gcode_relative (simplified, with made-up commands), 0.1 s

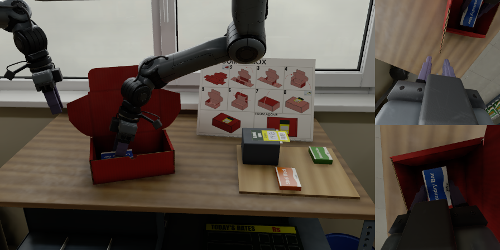R 316 39 52, -3 34 -94, 100 8 -1, 55. L 399 212 189, 1 -18 -98, -100 -6 0, 30. Base. Camera -638 -26 561, 90 -15 -41, -16 -99 -1

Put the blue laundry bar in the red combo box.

T1 G91 G1 X0.1 Y0.2 Z-7.3 A0.0 B0.0 C0.0 S49.7
